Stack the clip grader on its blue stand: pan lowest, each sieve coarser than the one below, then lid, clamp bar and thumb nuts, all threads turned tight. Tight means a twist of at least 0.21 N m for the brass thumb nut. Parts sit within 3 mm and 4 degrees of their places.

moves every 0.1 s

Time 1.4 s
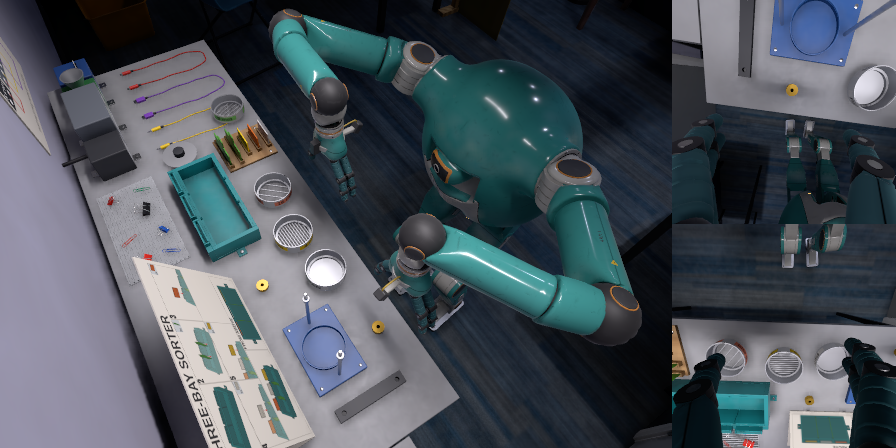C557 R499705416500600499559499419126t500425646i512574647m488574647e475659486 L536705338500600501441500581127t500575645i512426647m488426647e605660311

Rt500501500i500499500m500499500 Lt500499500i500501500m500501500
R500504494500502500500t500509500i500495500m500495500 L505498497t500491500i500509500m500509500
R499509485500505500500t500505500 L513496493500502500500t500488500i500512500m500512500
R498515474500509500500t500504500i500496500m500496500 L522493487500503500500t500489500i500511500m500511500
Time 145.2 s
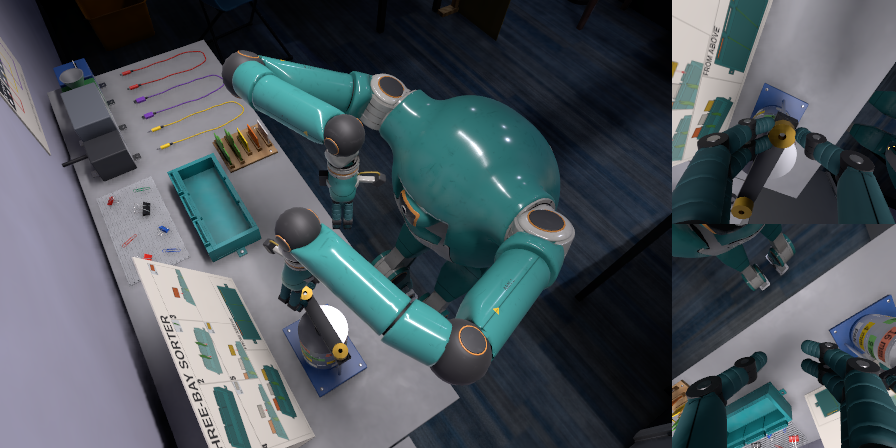C557 R506698384500600500500500400037t500473646i512527647m488527647e456652438 L488706341500600500568500573022t500520645i512482646m488481646e547661297

L501500499500556500500
L500500499500556500500
L500500499499556500500
L500499499499556500500e499503500
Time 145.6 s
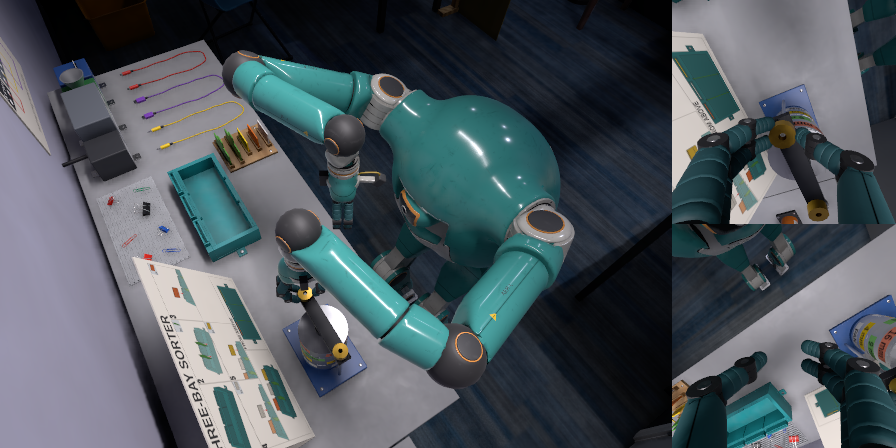C557 R506698384500600500500500400037t500473646i512527647m488527647e456652438 L488706341500600500600500500022t500520645i512482646m488481646e546665297

L500499499499545500500t500494498i500504499m500505499
L499500499500524499500t500499500i500500501m500501500
L499500500500509499500t500501500i500499500m500499500
Lt500502500i500497500m500497500
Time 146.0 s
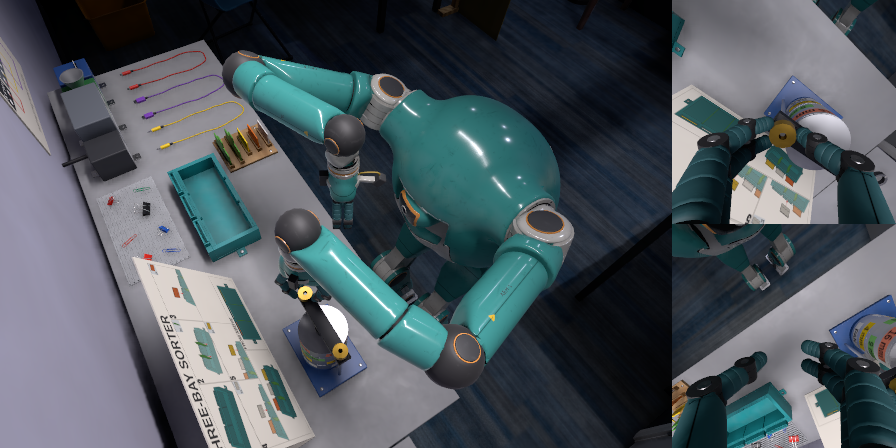C557 R506698384500600500500500400037t500473646i512527647m488527647e456652438 L488706341500600500591500458024t500521645i512481647m488480646e546665297

L500500500t500502500
hold
hold
L500500500500478501500t500501500i500498500
L500500500500457501500m500499500
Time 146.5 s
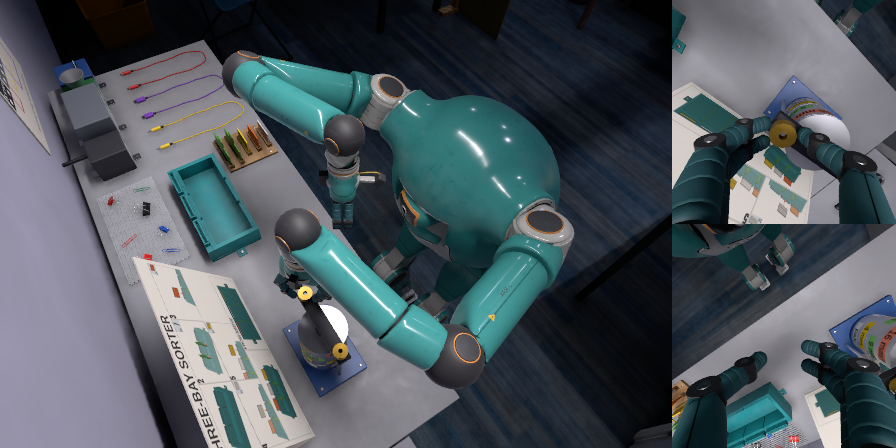C557 R506698384500600500500500400037t500473646i512527647m488527647e456652438 L488706341500600500595500469029t500523645i512478646m488477646e546665297

L500500500500448500500t500501500i500498500
L500500500501447500500t500501500e502493500
L500500500501447501500
L500500500500447501500
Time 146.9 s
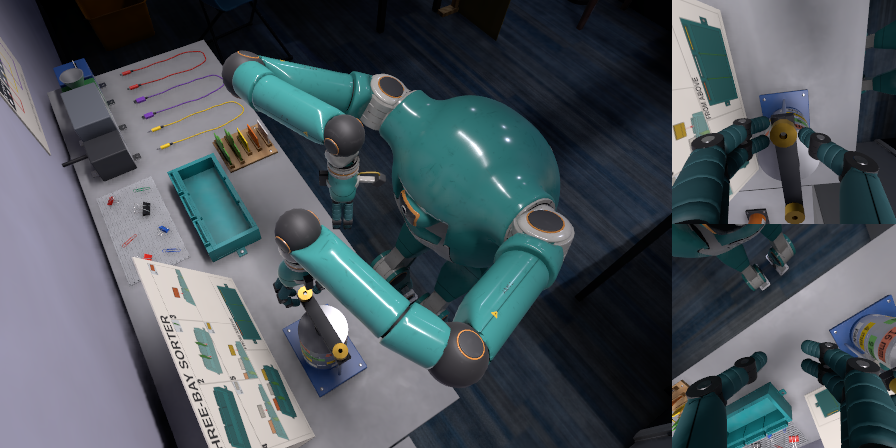C557 R506698384500600500500500400037t500473646i512527647m488527647e456652438 L488706341500600500590500544031t500525646i512476646m488477646e547663297

L500500501500447500500
L500500501501448500500e503490501
L500500500501448500500
L500499500500447500500
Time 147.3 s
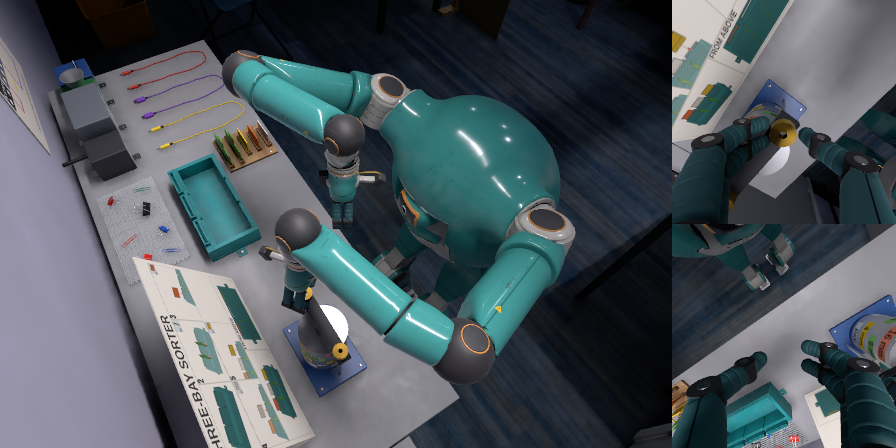C557 R506698384500600500500500400037t500473646i512527647m488527647e456652438 L488705341500600500533500594032t500525646i512476646m488476646e548659297

L500501500500447500500
L499500500500447501500
L500500500500447501500
L500500500500447500500
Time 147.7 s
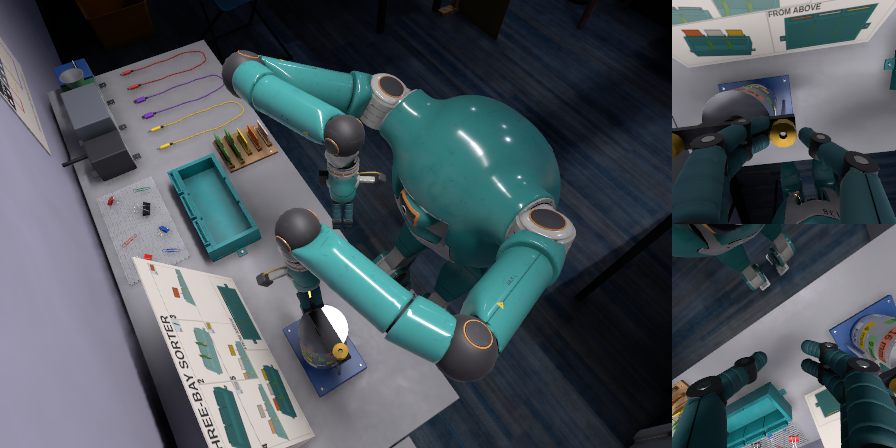C557 R506698384500600500500500400037t500473646i512527647m488527647e456652438 L488706341500600500456500590032t500525646i512476646m488476646e548657298

L500500500500447500500e503490502
L500500500500448500500
L500500499501447501500
L500500499501447501500
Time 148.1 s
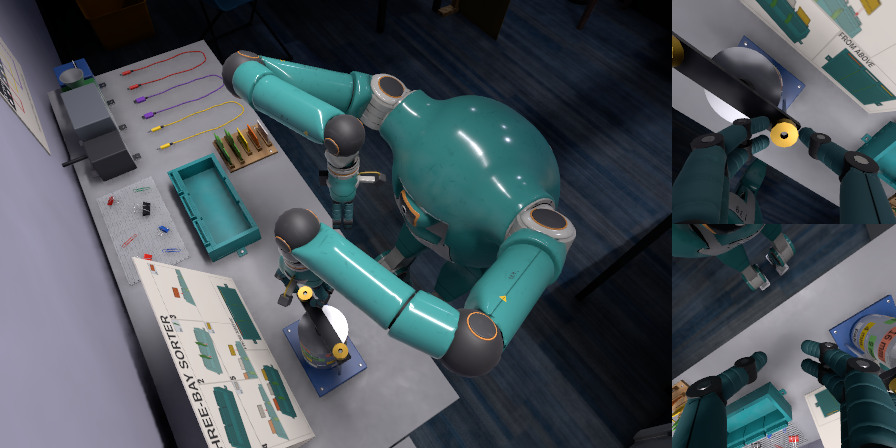C557 R506698384500600500500500400037t500473646i512527647m488527647e456652438 L488706341500600500406500533032t500525646i512476646m488476646e549653298

L500500500500447500500e503489503
L500500500500448500500
L500499500500448500500
L500500499500447500500
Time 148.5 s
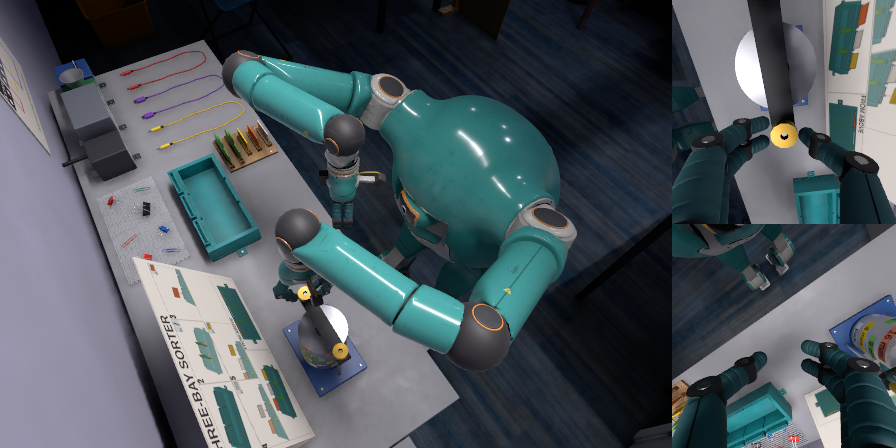C557 R506698384500600500500500400037t500473646i512527647m488527647e456652438 L488706341500600500410500457032t500525646i512476646m488476646e551649300

L500500500501447500500t500495499i500503500m500503500
L500500500501451500500t500498500i500502500m500502500
L500499500500469500500t500494498i500504499m500504499e503491503
L500500500t500490497i500507498m500507498
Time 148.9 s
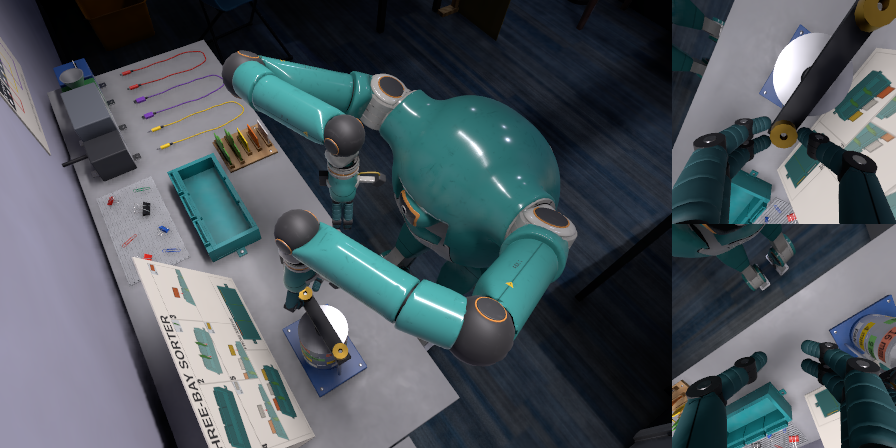C557 R506698384500600500500500400037t500473646i512527647m488527647e456652438 L488706341500600500454500411027t500522645i512479646m488479646e551646301

L501500500500498500500t500500501i500500501m500500501
Lt500502501i500498501m500498501
Lt500490497i500506499m500506499
Lt500478490i500516494m500516494
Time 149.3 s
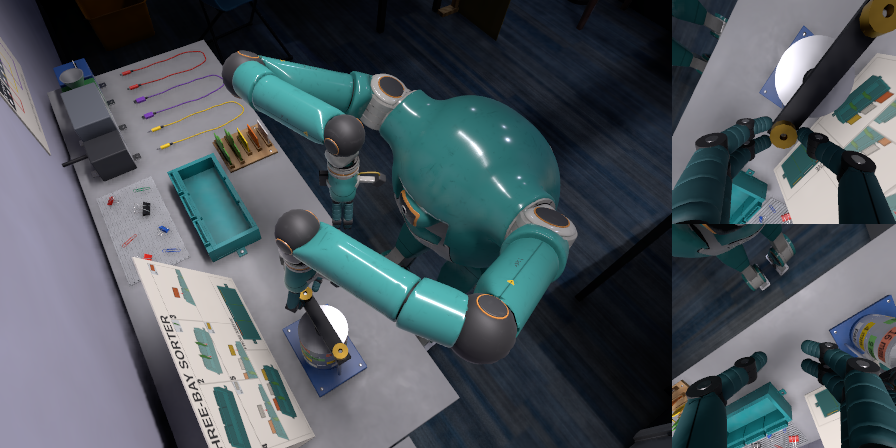C557 R506698384500600500500500400037t500473646i512527647m488527647e456652438 L488706341500600500456500410025t500522645i512480646m488480646e552646301

Lt500470485i500522491m500522491
L500500501500504500500t500472486i500518492
L500499501500522500500t500472486i500519492m500523491
L500499502500541500500
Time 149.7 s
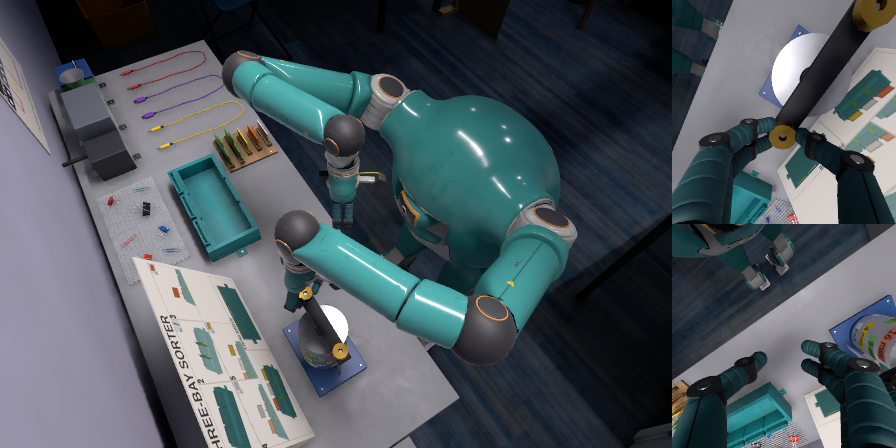C557 R506698384500600500500500400037t500473646i512527647m488527647e456652438 L488706340500600500445500416020t500519644i512484645m488482646e551647300

L500500502500551500500m500522491
L500500502500554500500
L500499502499554500500
L501499502499554500500
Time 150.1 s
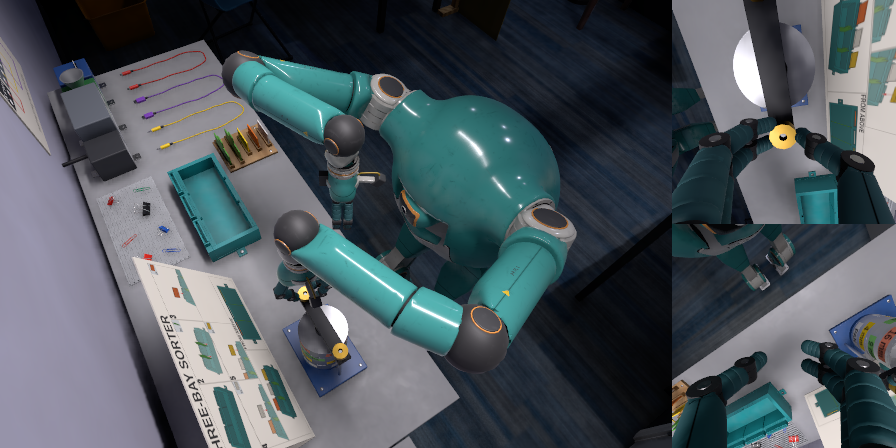C557 R506698384500600500500500400037t500473646i512527647m488527647e456652438 L487706341500600500403500477020t500520644i512484645m488482646e550651299

L501500502500554500500e499506498
L501500502500554500500
L502499502500554500500
L502500502500554499500
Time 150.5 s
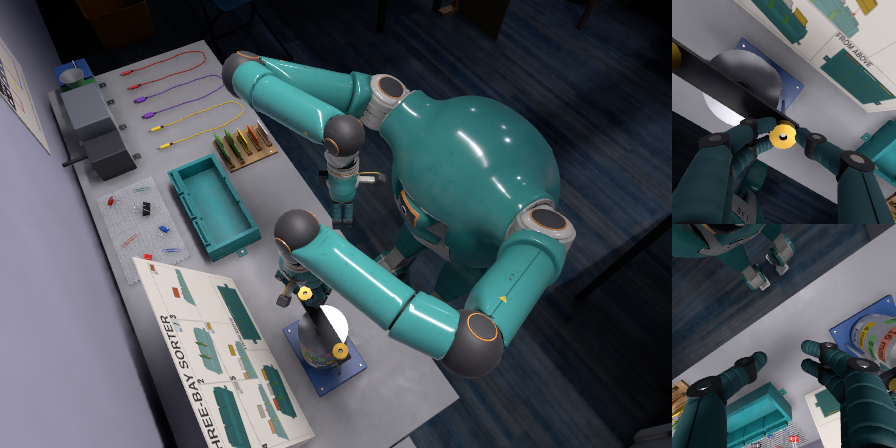C557 R506698384500600500500500400037t500473646i512527647m488527647e456652438 L487706341500600500415500552020t500520644i512484645m488482646e549654298

L502500501499554499500
L502499501499554500500
L502499501500554500500
L502500501500554499500e499505499
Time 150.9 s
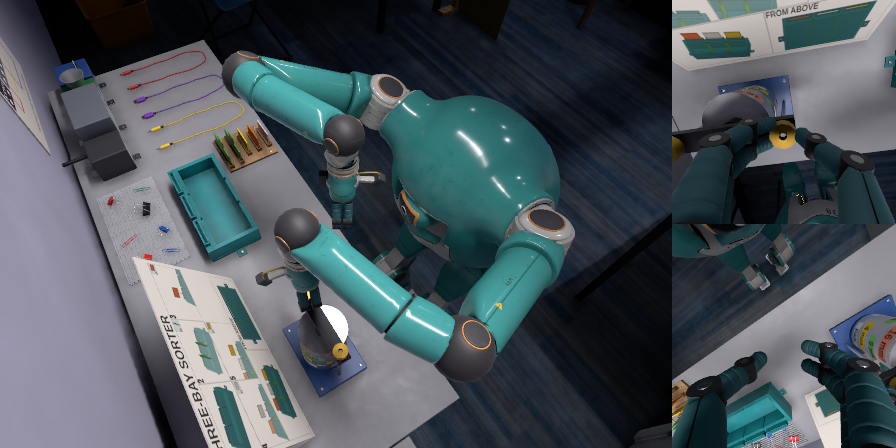C557 R506698384500600500500500400037t500473646i512527647m488527647e456652438 L487706341500600500477500597020t500519644i512484645m488482646e548658298

L502499500500553499500
L502499500500553500500
L502499500500554500500
L502499500499554500500
